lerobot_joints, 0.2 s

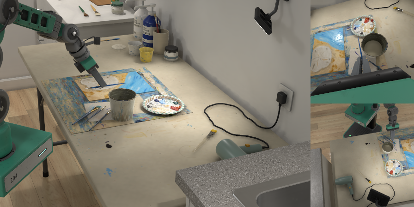R joints -87 1 25 98 23 29 25, 203 524 137, 36 38 -85, 73 -68 0, 6. Torso joints 407. Camera 1043 -1146 994, -31 84 -45, 93 36 4
{"j1.pos": -87.3, "j2.pos": 1.2, "j3.pos": 25.0, "j4.pos": 98.3, "j5.pos": 22.6, "j6.pos": 28.8, "j7.pos": 24.7, "grip.pos": 5, "t1.pos": 406.7}

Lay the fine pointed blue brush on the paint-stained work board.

{"j1.pos": -92.2, "j2.pos": 12.5, "j3.pos": 24.9, "j4.pos": 88.6, "j5.pos": 27.3, "j6.pos": 29.6, "j7.pos": 31.5, "grip.pos": 6, "t1.pos": 406.7}
